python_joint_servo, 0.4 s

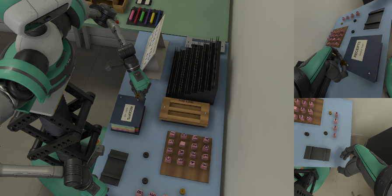R joints 51 111 -63 126 -83 56 -132, 310 -377 148, -36 42 -83, 79 -34 -51, 31, tips 15 24 124, 24 70 125, 6 70 125, -10 40 66, -22 39 60. L joints 30 50 -48 132 41 -66 18, 377 72 91, 1 0 -100, -70 71 0, 8, tips 18 -31 106, 18 -62 108, 7 -45 63, -10 -43 56, -22 -42 51. Torso joints 274. Base. Camera 562 -761 1184, -11 60 -79, 98 18 0
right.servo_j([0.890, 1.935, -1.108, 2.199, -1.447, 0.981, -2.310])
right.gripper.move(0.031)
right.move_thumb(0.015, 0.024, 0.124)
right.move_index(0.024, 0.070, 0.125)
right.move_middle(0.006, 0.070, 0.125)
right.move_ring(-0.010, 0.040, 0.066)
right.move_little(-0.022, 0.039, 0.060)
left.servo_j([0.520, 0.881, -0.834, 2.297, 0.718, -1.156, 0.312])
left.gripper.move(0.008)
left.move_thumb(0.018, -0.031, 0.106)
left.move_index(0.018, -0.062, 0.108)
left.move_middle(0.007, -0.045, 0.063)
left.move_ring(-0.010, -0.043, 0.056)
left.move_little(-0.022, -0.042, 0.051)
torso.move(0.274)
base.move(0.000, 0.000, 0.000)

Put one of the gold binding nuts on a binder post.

right.move_index(0.024, 0.069, 0.125)
right.move_little(-0.021, 0.039, 0.060)
left.servo_j([0.486, 0.880, -0.853, 2.269, 0.680, -1.109, 0.303])
left.gripper.move(0.000)
left.move_thumb(0.018, -0.036, 0.104)
left.move_index(0.019, -0.055, 0.105)
left.move_middle(0.007, -0.044, 0.063)
left.move_ring(-0.011, -0.043, 0.056)
left.move_little(-0.021, -0.041, 0.051)
